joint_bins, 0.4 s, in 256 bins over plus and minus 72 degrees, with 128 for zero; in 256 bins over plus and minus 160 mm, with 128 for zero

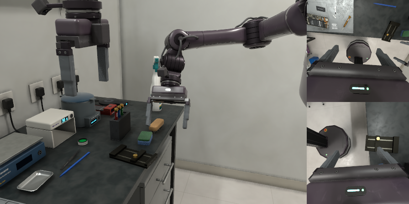R joints 57 63 -65 95 -74 15 29, 457 -227 122, -6 54 -84, 100 1 -6, 110. L joints 125 11 -120 79 -76 38 153, 543 64 321, 0 0 -100, 0 -100 0, 110. Torso joints 719. Camera 266 491 444, 30 -90 -32, -95 -31 1

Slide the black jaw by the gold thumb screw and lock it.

156 104 95 118 128 122 86 255 128 128 128 128 128 128 128 255 128
